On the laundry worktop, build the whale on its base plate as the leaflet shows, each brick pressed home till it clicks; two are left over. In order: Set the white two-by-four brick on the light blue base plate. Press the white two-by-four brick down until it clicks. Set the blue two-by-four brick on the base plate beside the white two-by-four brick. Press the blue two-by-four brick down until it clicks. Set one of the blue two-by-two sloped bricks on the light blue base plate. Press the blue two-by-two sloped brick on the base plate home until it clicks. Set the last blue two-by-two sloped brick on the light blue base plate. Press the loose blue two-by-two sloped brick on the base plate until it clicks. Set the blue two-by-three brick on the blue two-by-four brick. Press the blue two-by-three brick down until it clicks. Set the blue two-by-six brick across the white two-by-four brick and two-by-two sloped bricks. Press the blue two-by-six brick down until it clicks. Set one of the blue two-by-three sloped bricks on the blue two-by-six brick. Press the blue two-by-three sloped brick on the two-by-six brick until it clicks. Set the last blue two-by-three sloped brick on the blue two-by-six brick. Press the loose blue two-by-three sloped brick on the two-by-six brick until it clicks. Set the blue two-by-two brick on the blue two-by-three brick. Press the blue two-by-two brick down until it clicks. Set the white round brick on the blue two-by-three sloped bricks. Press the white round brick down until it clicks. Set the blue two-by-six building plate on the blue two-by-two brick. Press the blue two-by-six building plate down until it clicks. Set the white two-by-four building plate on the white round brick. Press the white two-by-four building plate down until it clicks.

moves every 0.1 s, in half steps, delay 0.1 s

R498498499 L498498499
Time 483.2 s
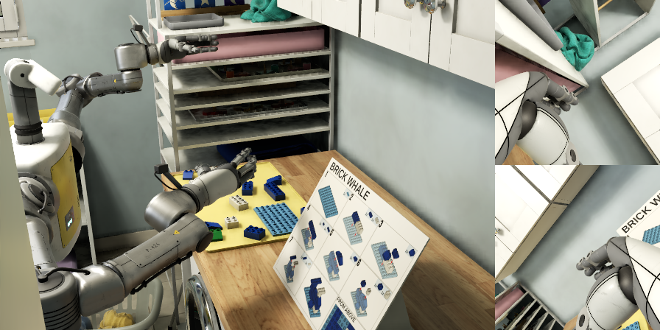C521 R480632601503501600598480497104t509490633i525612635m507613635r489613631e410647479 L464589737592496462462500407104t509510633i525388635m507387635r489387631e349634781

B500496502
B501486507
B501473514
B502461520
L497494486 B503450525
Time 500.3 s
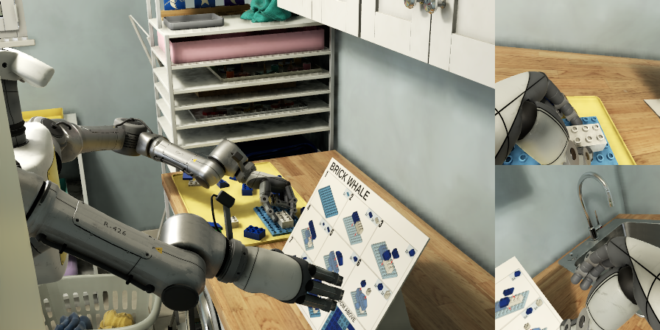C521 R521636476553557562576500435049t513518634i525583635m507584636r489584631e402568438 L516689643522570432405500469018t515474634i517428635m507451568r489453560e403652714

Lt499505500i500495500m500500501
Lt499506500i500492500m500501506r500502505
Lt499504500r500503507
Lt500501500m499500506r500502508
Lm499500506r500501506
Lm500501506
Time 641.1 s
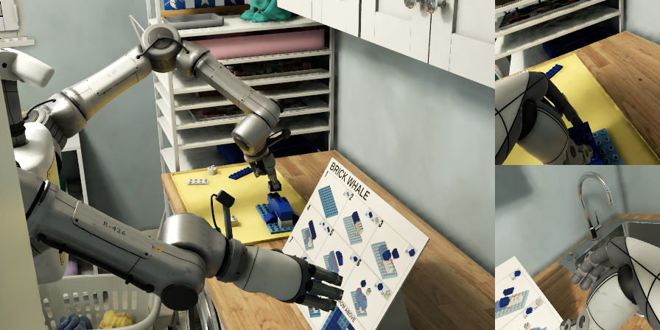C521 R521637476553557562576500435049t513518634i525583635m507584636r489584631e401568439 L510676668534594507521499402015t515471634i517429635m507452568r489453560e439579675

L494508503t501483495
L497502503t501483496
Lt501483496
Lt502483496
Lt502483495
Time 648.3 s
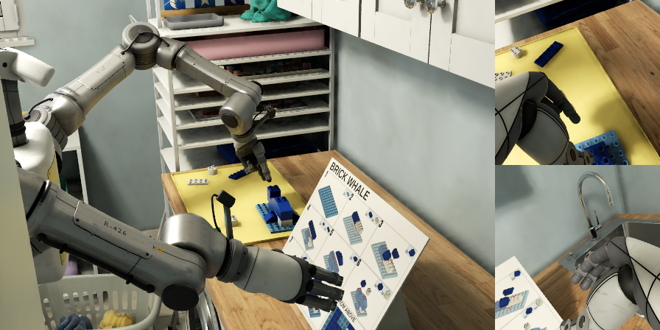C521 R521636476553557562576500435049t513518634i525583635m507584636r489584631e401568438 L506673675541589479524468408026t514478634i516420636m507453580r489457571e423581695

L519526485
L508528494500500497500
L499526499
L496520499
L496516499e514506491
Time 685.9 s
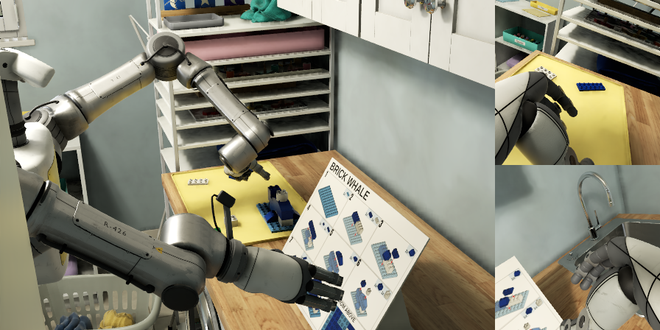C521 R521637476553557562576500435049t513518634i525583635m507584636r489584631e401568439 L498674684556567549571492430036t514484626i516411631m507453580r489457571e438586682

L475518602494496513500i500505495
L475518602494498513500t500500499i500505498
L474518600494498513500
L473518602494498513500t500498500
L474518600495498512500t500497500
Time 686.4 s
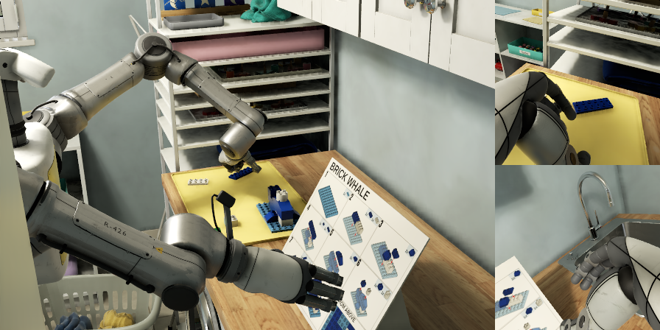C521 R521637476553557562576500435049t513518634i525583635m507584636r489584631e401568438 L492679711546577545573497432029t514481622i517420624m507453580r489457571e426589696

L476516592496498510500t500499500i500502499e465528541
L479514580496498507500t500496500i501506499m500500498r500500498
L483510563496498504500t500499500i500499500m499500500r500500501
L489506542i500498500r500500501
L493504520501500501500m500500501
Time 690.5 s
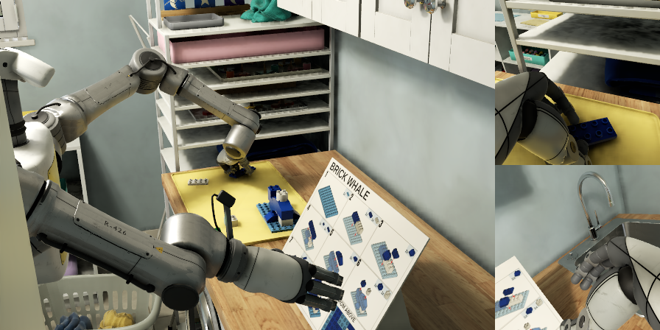C521 R521636476553557562576500435049t513518634i525583635m507584636r489584631e401568438 L488691737538582543575500434012t516469622i518428623m507453575r489457567e422599704

L503440484500508500500t501488497m500500497r500499497
L508430467500514500500
L516432447500520500500t501488496m500500497r500499497
L525444425500524500500e505460480
L529462411500526500500t501488496m500500497r500499498e517466472
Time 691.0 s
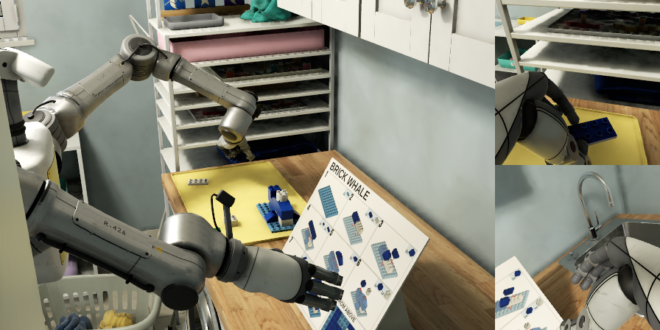C521 R521636476553557562576500435049t513518634i525583635m507584636r489584631e401568438 L491676728543582538566500425012t516469623i518428623m507453571r489455563e418591704

L533476403500528500500
L532488402500528500500t501488496m500499498r500499499
L533494401500528500500
L532498402500528500500
L532500402499528499500
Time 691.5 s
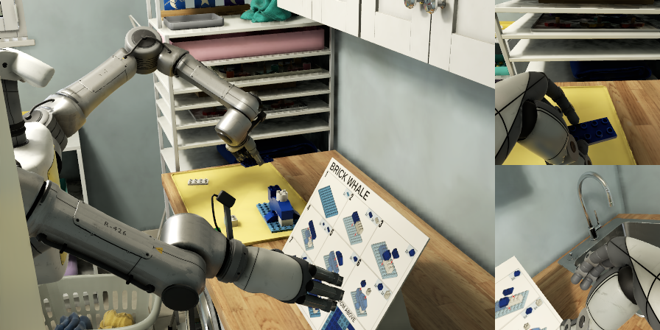C521 R521637476553557562576500435049t513518634i525583635m507584636r489584631e401568439 L502672698551582525543501410013t516469622i518428623m507452568r489454561e425584694

L532500402499528499500
L531500406500524500500e539494457
L527500417500520500500
L523500429500514500500
L516506450499510499500
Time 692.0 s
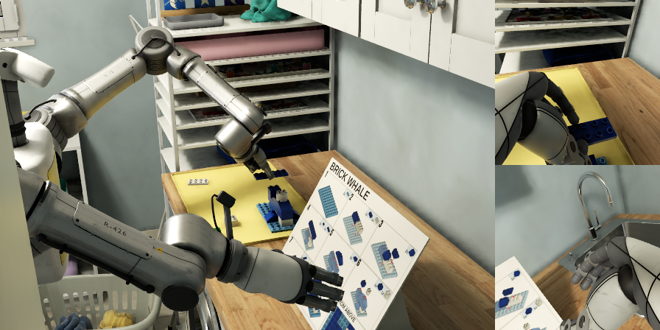C521 R521637475553557562576500435049t513518634i525583635m507584636r489584631e401568439 L510672674555582514524501403013t516469622i518428623m507452568r489454561e434583684

L508516470
L504516487
L500510497
hold
hold
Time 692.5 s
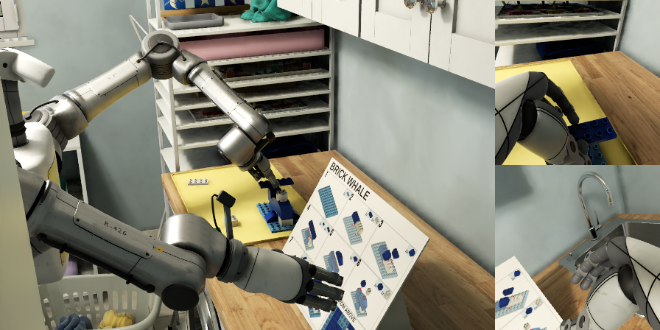C521 R521637476553557562576500435049t513518634i525583635m507584636r489584631e401568439 L512675669556582513522500402013t516469622i518428623m507452568r489454561e437585682

hold
hold
hold
L497500503
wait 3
L494502503
L493506505
L494508503
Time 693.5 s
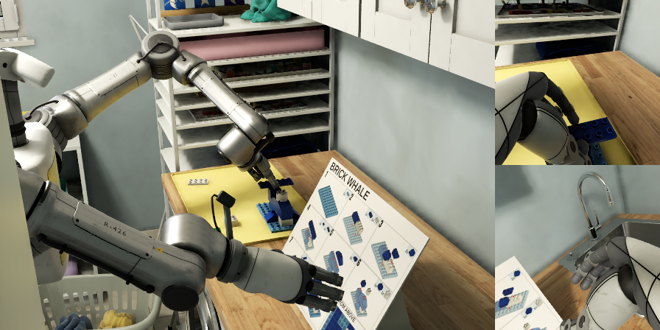C521 R521637476553557562576500435049t513518634i525583635m507584636r489584631e401568439 L512676670556582513522500402013t516469622i518428623m507452568r489454561e437585682

L496506502
L494504500
L493502502
hold
L497500503
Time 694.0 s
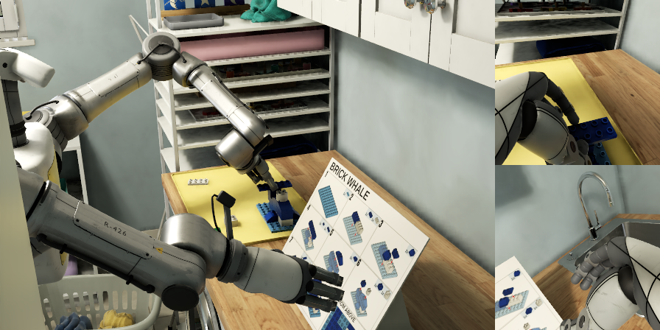C521 R521637476553557562576500435049t513518634i525583635m507584636r489584631e401568439 L511677670556582513522500402013t516469622i518428623m507452568r489454561e438586682

hold
hold
Lt502491497i501509497m500499500r500499499
Lt500497499i500503499m500499500r500499500
Lt500501500i500499500m500501500r500501500
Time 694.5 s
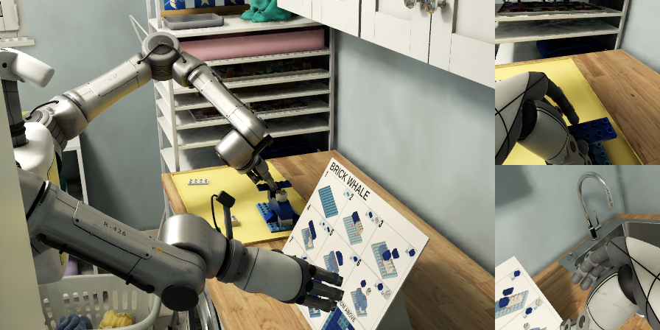C521 R521637476553557562576500435049t513518634i525583635m507584636r489584631e401568439 L511677670556582513522500402013t516469622i518428623m507452568r489454560e437586682

Lm500501500r500501501
Lt500501500i500498500
Lt500503500i500497500m500500502r500500502
Lt499505500i499496500
Lt499508500i499493500m500501506r500501505
Lt498510500i498491501m500500507r500501506
Lt498511504i499489505m500500507r500501506
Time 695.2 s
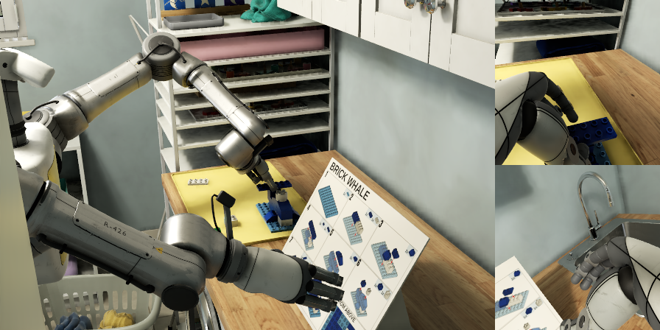C521 R521637476553557562576500435049t513518634i525583635m507584636r489584631e401568439 L511678670556582513522500402022t515476622i517422624m507453572r489455565e438586682

Lt498510506i499491507m500500506r500501505
Li500495504
hold
Lm500500501r500500501
hold
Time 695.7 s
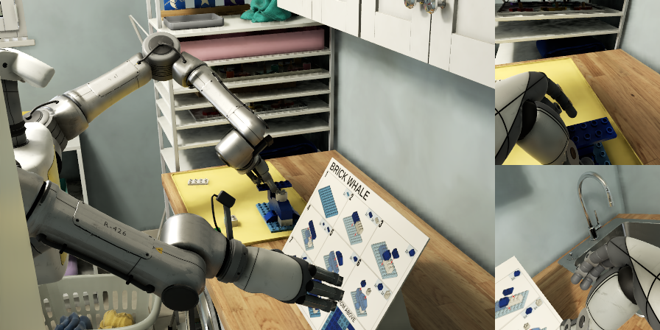C521 R521637476553557562576500435049t513518634i525583635m507584636r489584631e401568439 L511678670556582513522500402038t513487628i516412629m507453580r489456571e438586682

L497496500
L497492503
L496480510496500499500
L494472519493500499500
L492478536484500497500
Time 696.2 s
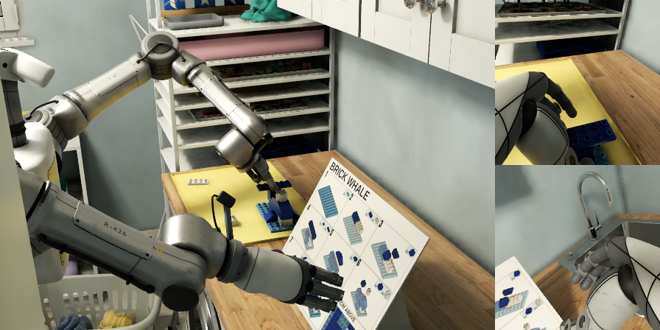C521 R521637476553557562576500435049t513518634i525583635m507584636r489584631e401568439 L511676671556582512522499402039t513487628i516412629m507453580r489456571e436585683

L490494547478500494500
L491512543480500495500
L493522526486500498500
L496520510
L497516500
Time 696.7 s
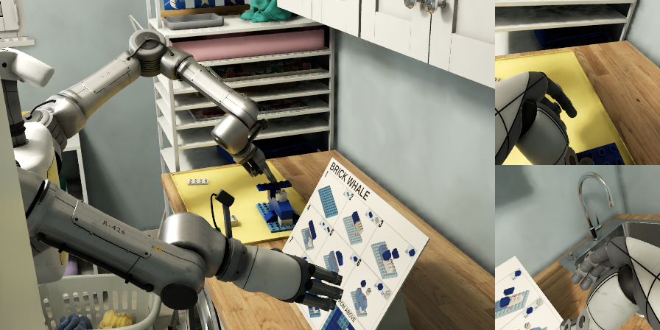C521 R521636476553557562576500435049t513518634i525583635m507584636r489584631e401568439 L510676679559581500522484404039t513487628i516412629m507453580r489456571e427586694

L497516497500500500500
L499520499
L499524501e515508489
L499528501
hold
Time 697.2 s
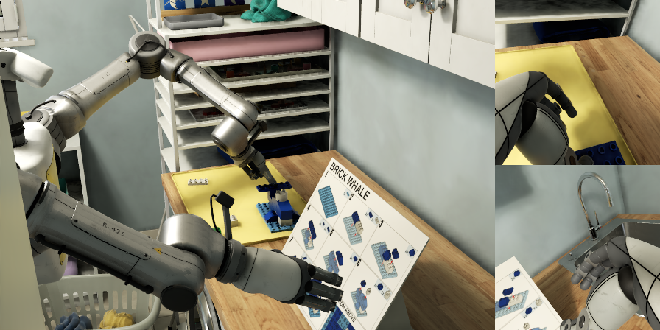C521 R521636476553557562576500435049t513518634i525583635m507584636r489584631e402568439 L510678679560580498522481404037t513485627i516412629m507453580r489456571e427587695

Lt500503502
L497516503
L496504502t499504502
L497494500t499503502
L494484500t499503502
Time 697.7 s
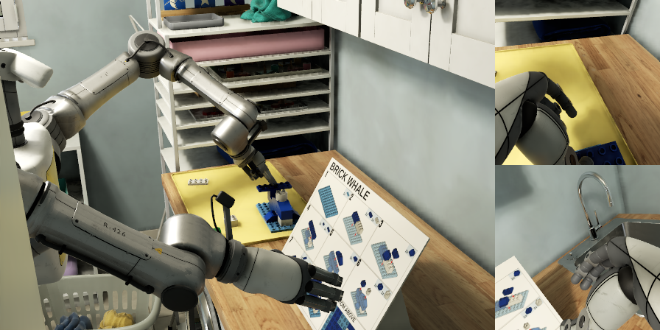C521 R521637476553557562576500435049t513518634i525583635m507584636r489584631e402569439 L510677679559580497522480404038t513486628i516412629m507453580r489456571e426587695

L480472504
L467468510t500500499
L472478510t501498499
hold
hold
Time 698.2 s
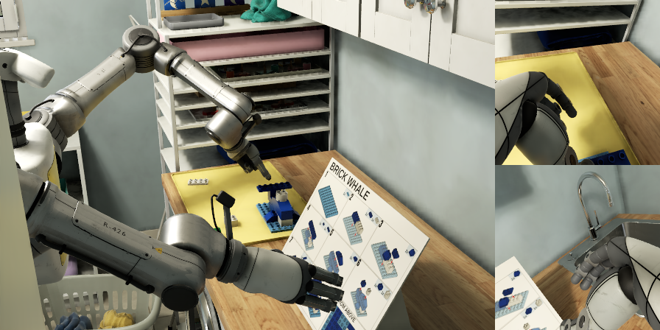C521 R520636476553557562576500435049t513518634i525583635m507584636r489584631e401568439 L505672680559581499522483404039t513488628i516412629m507453580r489456571e422583697

hold
hold
hold
L496496502
L496496502
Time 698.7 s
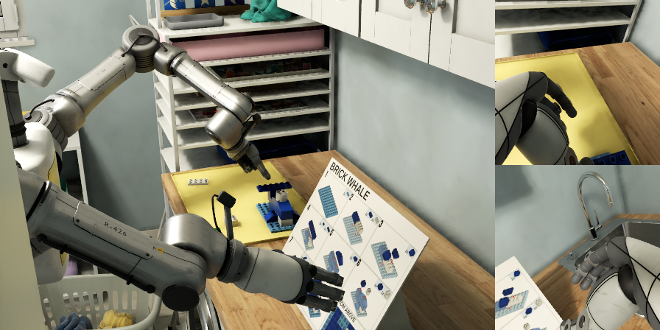C521 R521636476553557562576500435049t513518634i525583635m507584636r489584631e401568439 L505672680559581499522483404038t513487628i516412629m507453580r489456571e422583697

hold
hold
L484502512501502499500t500499498i500502498
L467506524t501496495i500505495
L448510537503504500500t501496495i500505495
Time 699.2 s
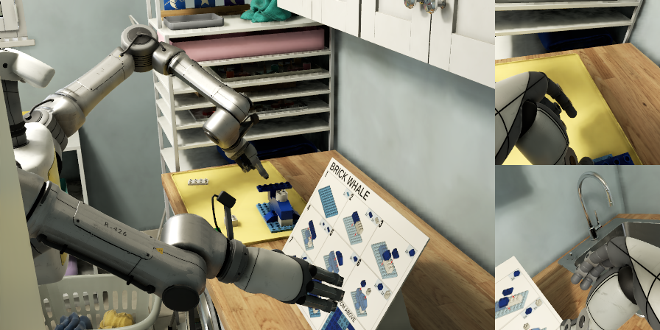C521 R521637476553557562576500435049t513518634i525583635m507584636r489584631e401569439 L502673682559581499521483404036t513485626i516414627m507453580r489456571e419583699

L436512547504506498500t501496496i500505496
L425514556506510497500i500504499e434500540
L418518561508510497500t500498499
L417518562510510498500t500498500
L417518562510510498500t500497500
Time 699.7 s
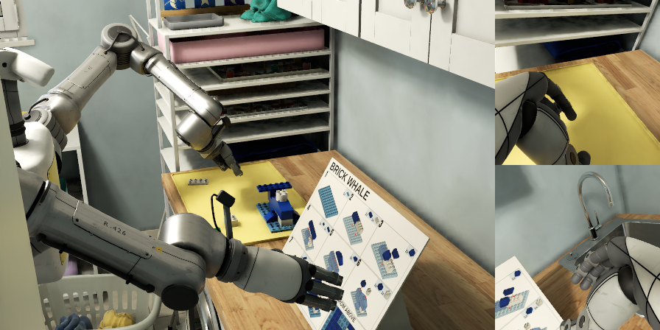C521 R521636476553557562576500435049t513518634i525583635m507584636r489584631e401568438 L485676695561579499513488402029t514481622i517420624m507453580r489456571e405583708

L417518559508512497500t500500501i500501499
L415518561508512497500t500496500i501505498m500500499r500500499e387534541
L417518562508510497500t500499500i500500499m500500501r500501500e383538534
L417518562508508497500t500498499i500502500m499500500r500500499e377540526
L425514553507508495500i499497501m500500501r500500501
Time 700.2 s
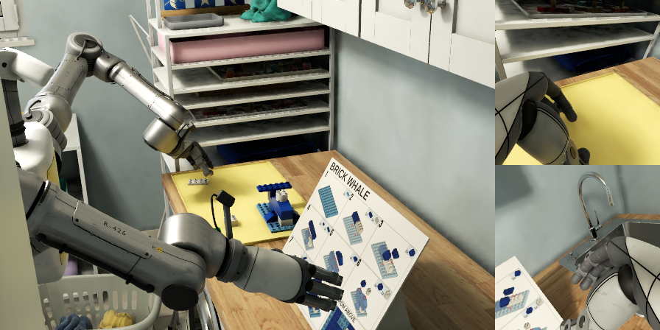C521 R521636476553557562576500435049t513518634i525583635m507584636r489584631e402569438 L461682713563578499502497400025t515478622i517422623m507453580r489457571e369592720

L433512547506506497500i500498501
L451510536504504498500
L466506526
L482502511501500499500
hold
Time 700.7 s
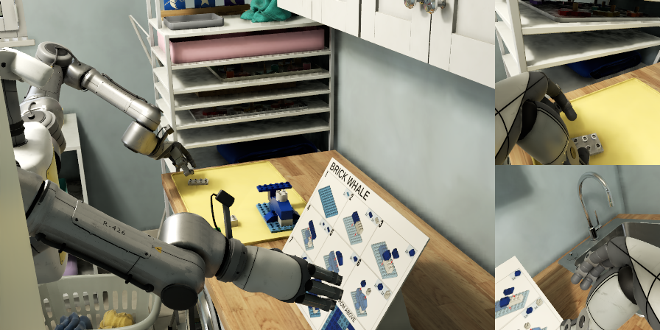C521 R521636476553557562576500435049t513518634i525583635m507584636r489584631e402568438 L450684722564577499498500400025t515478622i517420624m507453581r489457572e353596720

hold
hold
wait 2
L500500500
hold
hold
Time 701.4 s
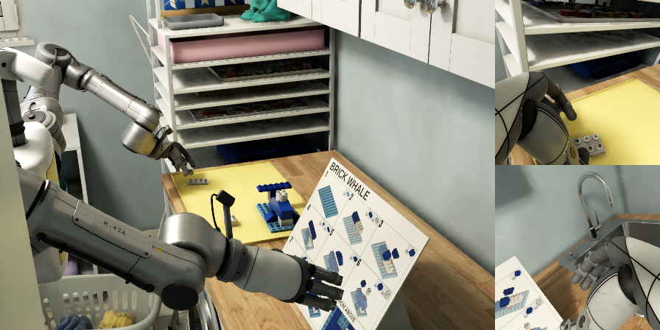C521 R521636476553557562576500435049t513518634i525583635m507584636r489584631e402568439 L450684722564576499498500400025t515478622i517420624m507453581r489457572e352596720

L499498499
hold
L499500499
L503512500
L507526498500498500500
L511538499
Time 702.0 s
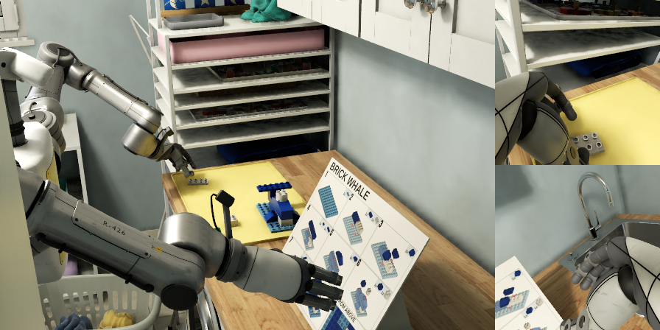C521 R521636476553557562576500435049t513518634i525583635m507584636r489584631e402568439 L451686722565576499499500400025t515478622i517420624m507453581r489457572e354596720

L511540499
L506530500
L501518499
hold
hold
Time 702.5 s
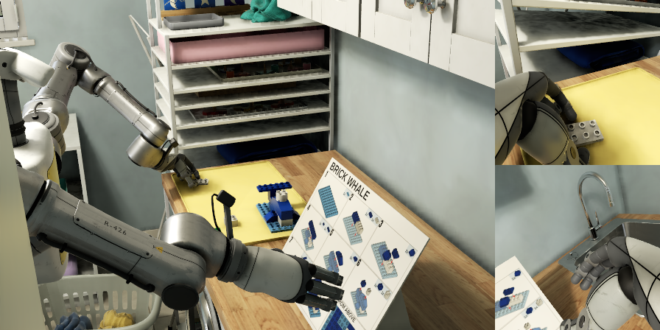C521 R521636476553557562576500435049t513518634i525583635m507584636r489584631e402568439 L453694721564576500499500400025t515478622i517420624m507453581r489457572e365597721

L497498500
hold
Lt500499500i500502500
L499500501t501495500i500505500
Lt502492500i501508500
Lt502491500i501505500
Lt501496500i501505500
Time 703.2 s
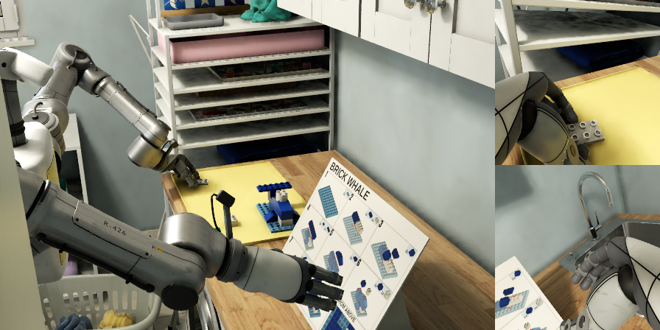C521 R521636476553557562576500435049t513518634i525583635m507584636r489584631e402568439 L453695722564576500499500400017t516472622i517426624m507453581r489457572e365598721

Lt500496500i500504500
Li500504499m500500499r500500499
Lt500496499i500504498m500500497r500500497
Lt501495499i501506498m500500496
Lt500494498r500500497
Lt500494498m500500497r500500497
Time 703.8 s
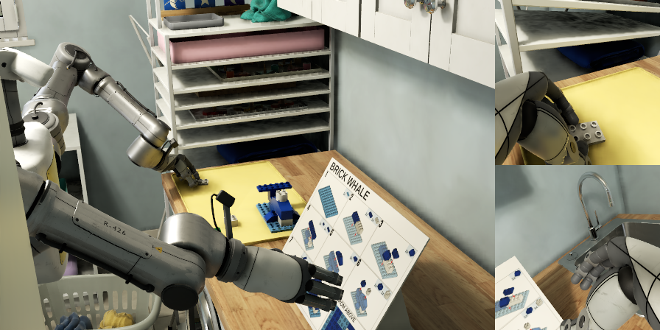C521 R521636476553557562576500435049t513518634i525583635m507584636r489584631e402568439 L453695722564576500499500400013t516470622i518429623m507453578r489456569e364598721

L499490499m500500497r500500497
L499478499m500500497r500500497
L500462497m500500497r500500497
L503450494500498500500
L509436487m500500497r500499497
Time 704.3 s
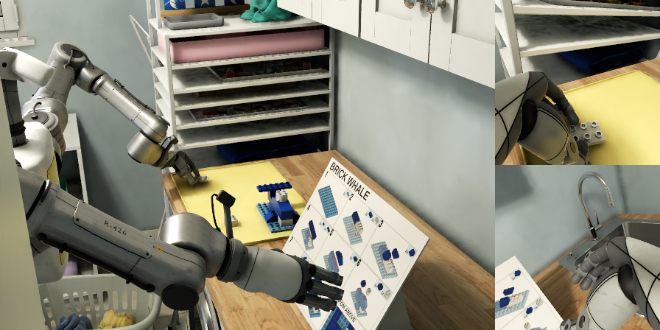C521 R521636476553557562576500435049t513518634i525583635m507584636r489584631e402568439 L453689721564577500500500400013t516470622i518429624m507453573r489456564e359596721

L517430478500496500500
L532430462500496500500t500494499i501507498m500499497
L545436447500494500500t500492498i501508497r500499499
L556450435500494500500t500491498i501509497m500499498r500499499
L563462427500494500500t501490497i502510496
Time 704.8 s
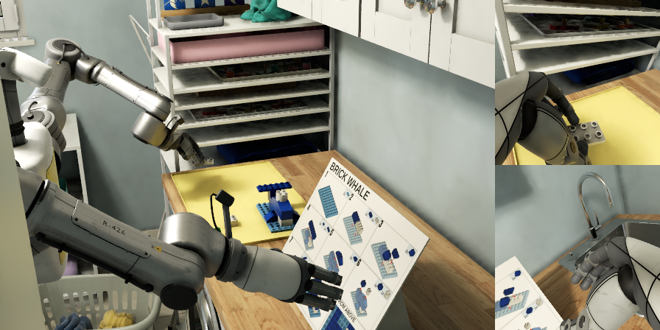C521 R521636476553557562576500435049t513518634i525583635m507584636r489584631e402568439 L460673714564577502503500400013t516470622i518429624m507452569r489455562e362593720

L564478426500494500500t501488497i502511496m500499499r500499499
L564486423500494500500t501487496i502512495e630480469
L565494422500492500500t501487496e631482462
L565496422499492499500t501488496e626490453
L565500422499494499500t501488496e618494447
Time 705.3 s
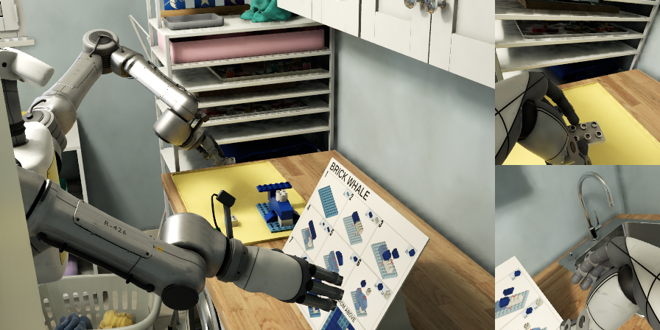C521 R521636476553557562576500435049t513518634i525583635m507584636r489584631e402568439 L479668692563577507511500401013t516469622i518429624m507451568r489454561e400587711

L564498423500494500500t501488496e610502443
L564498423500494500500t501487496e605504438
L565500422500494500500t501488496e599510436
L564498423499494499500t501488496e590514433
L564498423499494499500t501488496
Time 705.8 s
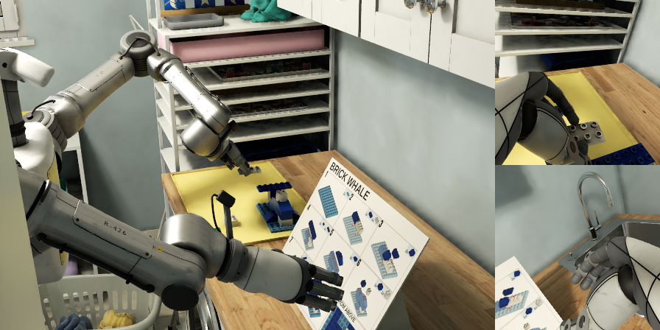C521 R521636476553557562576500435049t513518634i525583635m507584636r489584631e402568439 L496668673563577511516500401013t516469622i518429624m507451568r489454561e423587698

L560498428t501488496
L556500435500496500500t501488496
L547500445t501488496
L537502456500498497500t501488496
L524510470t501488496
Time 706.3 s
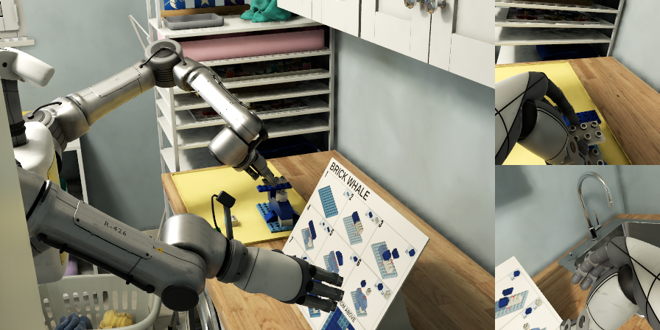C521 R521637476553557562576500435049t513518634i525583635m507584636r489584631e402568439 L513668653562577514521500402013t516469622i518429624m507451568r489454561e443592679

L512516484t501488496
L501514496t501489497i502511496
L499508501t500493498i501507497
Lt500494498i501506498
L497498500500500500500t500494498
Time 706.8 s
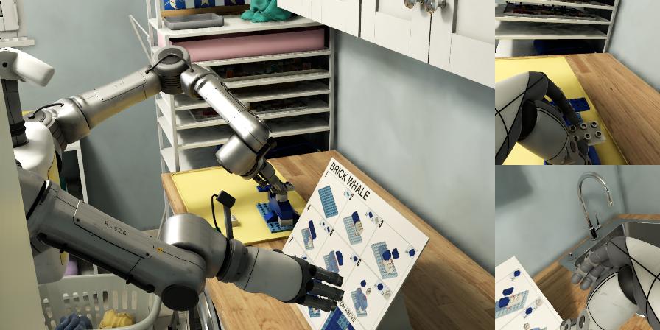C521 R521636476553557562576500435049t513518634i525583635m507584636r489584631e401568439 L516671650563577514522500402013t516469622i518429624m507451568r489454561e445594677

Lt500494498
Lt500494499
L497498503
hold
L496498504
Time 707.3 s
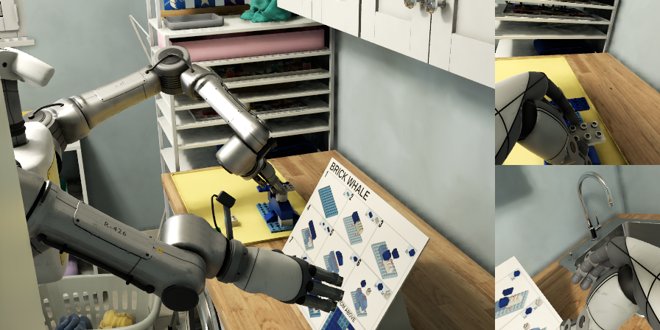C521 R521637476553557562576500435049t513518634i525583635m507584636r489584631e401568439 L516671650563577514522500402013t516469623i518429624m507451568r489454561e445594676

L496498504
hold
hold
L497502503
L497506503500498500500
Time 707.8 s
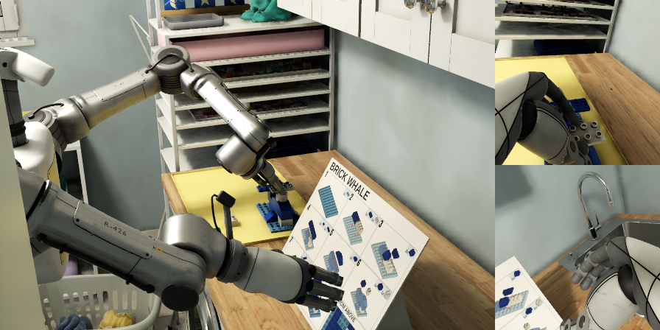C521 R521637476553557562576500435049t513518634i525583635m507584636r489584631e401568439 L516671650563577514522500402013t516469623i518429624m507451568r489454561e445594677

L496506502
L496504502
L494504503
L494504503
hold
